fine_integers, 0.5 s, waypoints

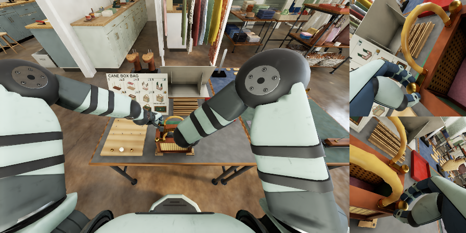R 426 -87 148, -1 -1 -100, 88 -47 0, 19, tips 13 24 105, 19 55 105, 5 55 105, -8 37 47. L 513 94 145, -1 0 -100, -95 32 1, 18, tips 12 -25 104, 20 -55 105, 5 -56 105, -9 -36 46. Base. Head 0 50. Camera 131 3 682, 64 0 -77, 0 -100 0
42567,-8669,14783,26908,16192,-171,1852,1300,2396,10461,1918,5524,10509,521,5492,10490,-825,3655,4735,51321,9373,14517,18314,-25421,-29,1755,1161,-2528,10394,2008,-5494,10467,455,-5593,10472,-896,-3641,4650,0,0,0,-9,8789

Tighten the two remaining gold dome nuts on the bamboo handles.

42456,-8932,14682,17512,26117,-97,1786,1295,2650,10462,2034,5469,10510,522,5539,10464,-825,3355,5535,51421,9055,14737,27426,-15245,-43,1911,1249,-2548,10496,2003,-5525,10561,457,-5630,10436,-796,-3341,5550,-52,-4,2,14,8788
